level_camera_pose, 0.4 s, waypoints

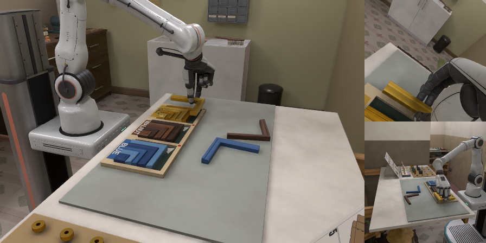R 46 409 1115, 1 100 1, 31 -1 95, 19, tips 22 46 176, 34 86 177, 9 86 177, -14 60 80, -31 60 73. Base. Camera 472, 0 42 91, 100 0 0
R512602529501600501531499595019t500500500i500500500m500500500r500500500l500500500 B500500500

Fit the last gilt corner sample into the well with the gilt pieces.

R511603528501600502531498595004t501520493i499491497m499491497l501500500
